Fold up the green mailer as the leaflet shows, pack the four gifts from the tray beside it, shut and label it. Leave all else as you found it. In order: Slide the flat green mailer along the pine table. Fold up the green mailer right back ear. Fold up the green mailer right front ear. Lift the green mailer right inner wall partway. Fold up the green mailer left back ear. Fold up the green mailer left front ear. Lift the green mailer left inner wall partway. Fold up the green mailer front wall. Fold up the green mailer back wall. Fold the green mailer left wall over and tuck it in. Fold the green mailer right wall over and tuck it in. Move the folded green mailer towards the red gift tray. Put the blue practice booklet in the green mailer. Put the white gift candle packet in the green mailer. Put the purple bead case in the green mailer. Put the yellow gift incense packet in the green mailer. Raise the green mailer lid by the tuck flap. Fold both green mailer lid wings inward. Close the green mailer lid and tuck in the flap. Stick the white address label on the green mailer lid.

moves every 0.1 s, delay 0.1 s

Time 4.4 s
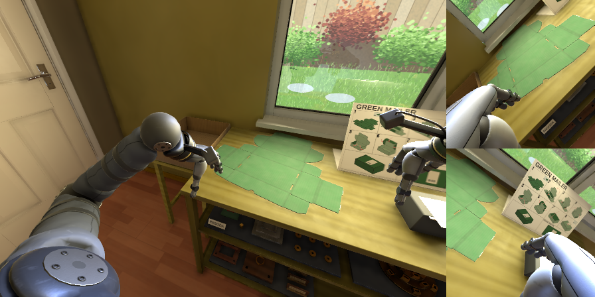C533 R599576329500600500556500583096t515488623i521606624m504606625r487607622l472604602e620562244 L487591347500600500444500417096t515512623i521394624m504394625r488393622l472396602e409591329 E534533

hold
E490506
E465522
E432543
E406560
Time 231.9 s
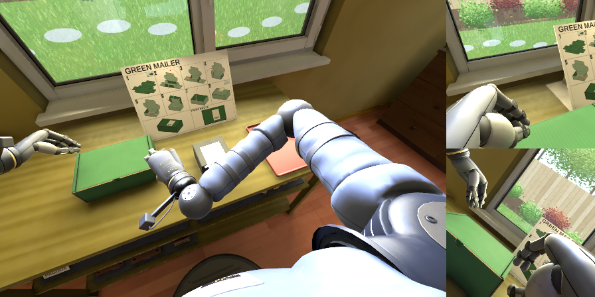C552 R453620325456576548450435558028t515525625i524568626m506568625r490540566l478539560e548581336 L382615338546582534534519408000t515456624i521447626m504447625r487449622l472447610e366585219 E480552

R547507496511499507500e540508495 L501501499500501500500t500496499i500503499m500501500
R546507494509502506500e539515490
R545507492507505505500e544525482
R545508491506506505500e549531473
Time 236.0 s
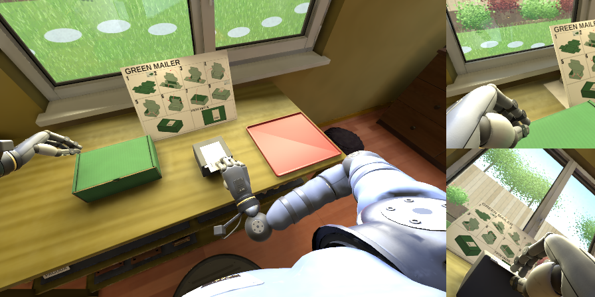C552 R496632334465550579480413546003t515539625i524557626m506557626r490540566l478539560e589603313 L382615338546582534534519408000t515456624i522447626m504448625r487449622l472447610e367585219 E480552

Rt500506497i499492498m500493498r500500498l501500499
Rt501510495i498489497m499490496r500500497l501500497
Rt501513495m499490496
Rr500500497l501500497
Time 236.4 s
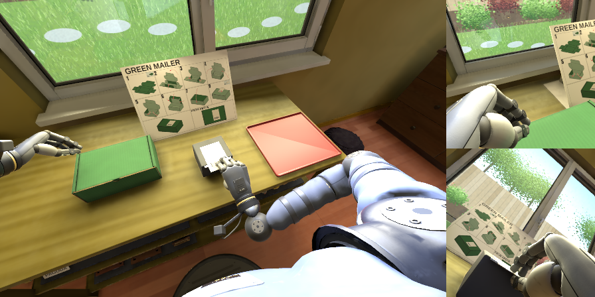C552 R496632334465549580480413545000t515541623i524555625m506556626r490540564l479540558e589603313 L382615338546582534534519408000t515456624i522447626m504448625r487449622l472447610e367585219 E480552

Rr500500497l501500498
R501502500l501500498
Rr500500497l500500498
hold
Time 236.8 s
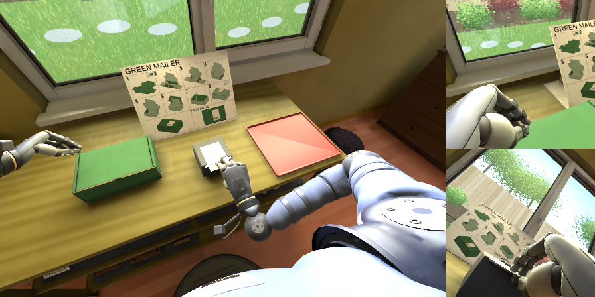C552 R496632334465549580480413545000t515541623i524555625m506556626r490540561l479540555e589602313 L382615338546582534534519408000t515456624i522447626m504448625r487449622l472447610e367585219 E480552

R501501500r500501497l500500498
R501495500
R501488499r500501498l500501498
R501481498
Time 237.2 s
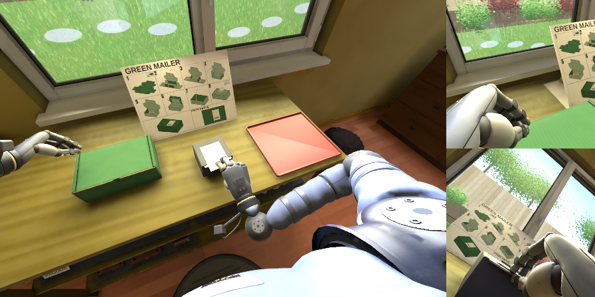C552 R496630334465550579480413546000t515542623i524554625m506554626r490541558l479540553e590602313 L382615338546582534534519408000t515456624i522447626m504448625r487449622l472447610e367585219 E480552

R501476497
R500474498r500501499l500501499e503491505
R498474498e500492506
R494472496e496495507
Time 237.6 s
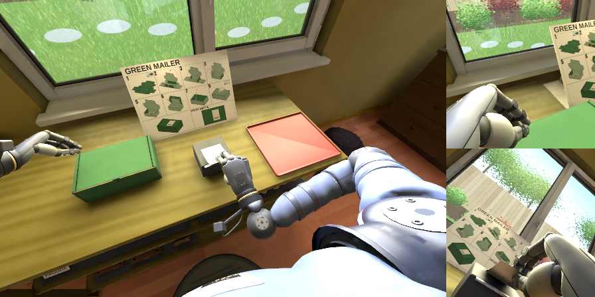C552 R496620333465550579480413546000t515543623i524553625m506553625r490542557l478541552e591598315 L382615338546582534534519408000t515456624i522447626m504448625r487449622l472447610e366585219 E480552

R491470495r499501499e492499507
R491474495e490500507
R493482496
R496491498
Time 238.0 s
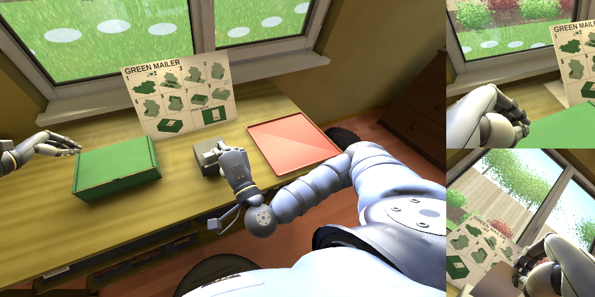C552 R493609331465550579480414546000t515543623i524553625m506553625r490543556l478541551e587598318 L382615338546582534534519408000t515456624i522447626m504448625r487449622l472447610e367585219 E480552

R499497500
hold
hold
R490501501
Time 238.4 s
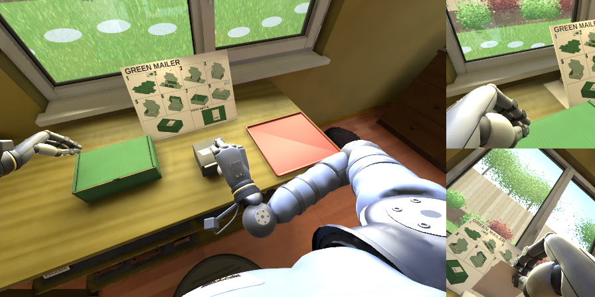C552 R492607331465550579480413546000t515543623i524553625m506553625r490543556l478541551e587598318 L382615338546582534534519408000t515456624i522447626m504448625r487449622l472447610e366585219 E480552

R479501502
R467501503
R459501503e456513510
R456501503e452511509
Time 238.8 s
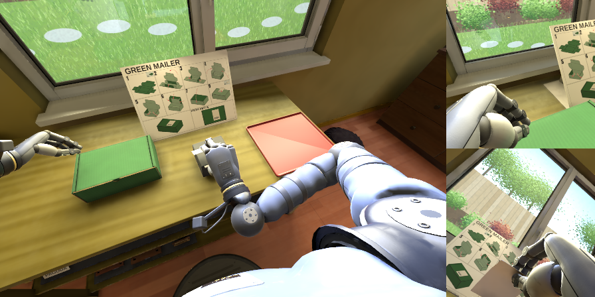C552 R481607332465550579480413546000t515543623i524553625m506553625r490543556l478541551e572603321 L382615338546582534534519408000t515456624i522447626m504448625r487449622l472447610e366585219 E480552

R454500504500501500500t501509497e453510505
R454500504e454509501
R454501503e456506500
R454501504e457504498
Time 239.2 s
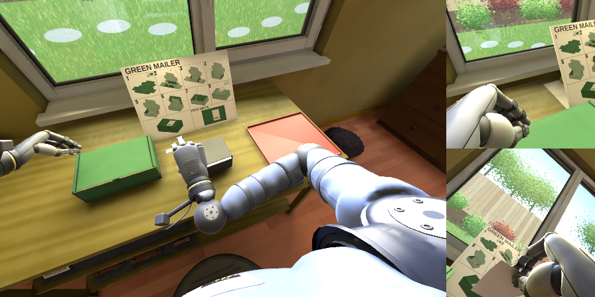C552 R461608334466550580481413546000t515542623i524553625m506553625r490543556l478541551e551607322 L382615338546582534534519408000t515456624i522447626m504448625r487449622l472447610e367585219 E480552

R454501504500500500500e458502496
R454500504e459501494
R455501503500500500500e460500493
R455501503e460498491
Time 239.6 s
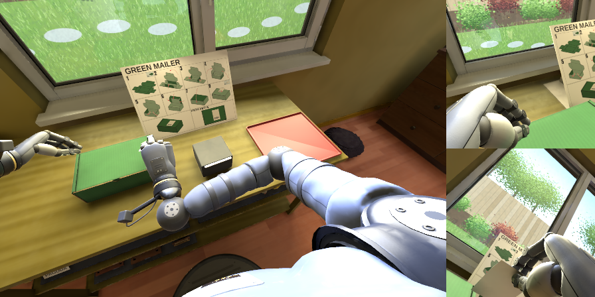C552 R440608336467550580481413546000t515542623i524553625m506553625r490543556l478541551e533608319 L382615338546582534534519408000t515456624i522447626m504448625r487449622l472447610e367585219 E480552

R454501504e460496489
R455500504500500500500e461494488 Lt500497499
R458501504e463493487
R465502503
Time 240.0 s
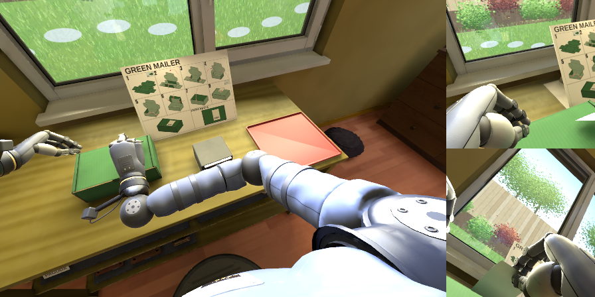C552 R420609337467550580481413546000t515542623i524553625m506553625r490543556l478541551e515605314 L382615338546582534534519408000t515456624i522447626m504448625r487449622l472447610e367585219 E480552

R475504502
R487508500
R497512498 L502500501
R502514495 L509502504
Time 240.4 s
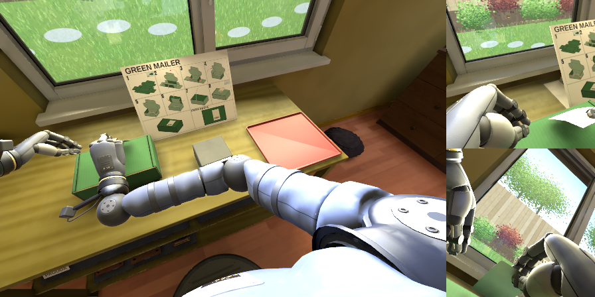C552 R411611338467550580481413546000t515542623i524553625m506553625r490543556l478541551e509605310 L382615338546582534534519408000t515456624i522447626m504448625r487449622l472447610e367585219 E480552

R504514492 L517504508
R505514491 L526507513
R505514491 L533510517
R504514492 L536511518
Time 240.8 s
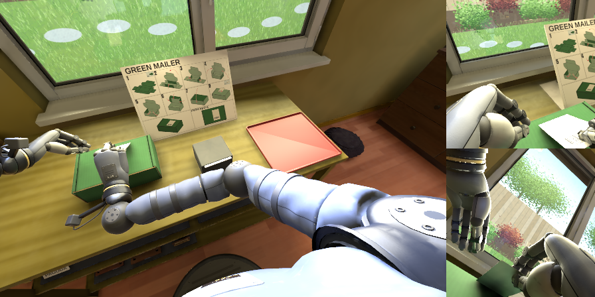C552 R412618334467550580481413546000t515542623i524553625m506553625r490543556l478541551e511609308 L391618343546582534534519408000t515456624i522447626m504448625r487449622l472447610e369590225 E480552

R503514493e503513488 L535511518
R502514494 L529510514
R502513495 L521509510500499500500
R501508497 L512510506
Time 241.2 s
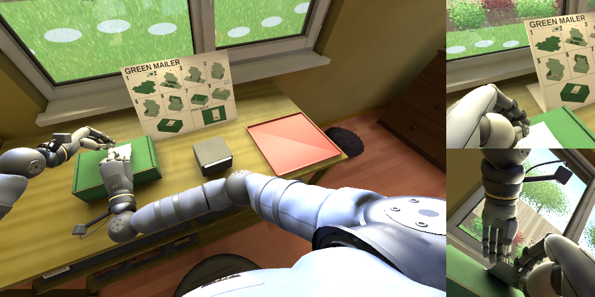C552 R413623332467550580481413546000t515542623i524553625m506553625r490543556l478541551e512613304 L404622349546582534534519408000t515456624i522447626m504448625r487449622l472447610e373596232 E480552

L505511502
L502511500
L501512499
hold
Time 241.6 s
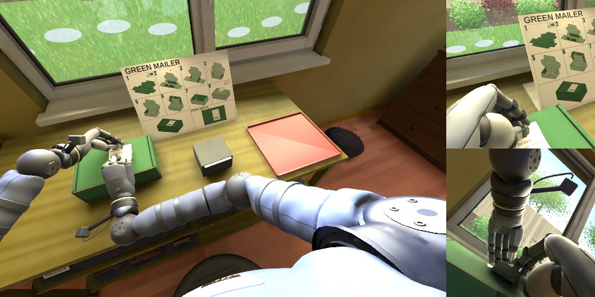C552 R413625331467550580481413546000t515542623i524553625m506553625r490543556l478541551e512613303 L407625351546582535534520408000t515456624i522447626m504448625r488450621l472447610e375599234 E480552

L501511499
Lt501496499
R500500500
Rt501508497m500494497
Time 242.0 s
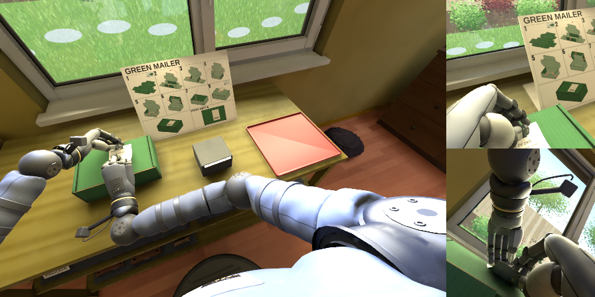C552 R413625331467550580481413546000t515542623i524553625m506553625r490543556l478541551e511613303 L407626351545582536534521408000t515456624i522447626m504448625r488451620l472447610e375599234 E480552

R500500501498501499500t500504499i499497499m500497499
R499499502495501498500t500499500i500501500m500501500
R499498503493500498500t500498500i500502500m500502500
R499497504493500497500t500497500i500503500m500503500
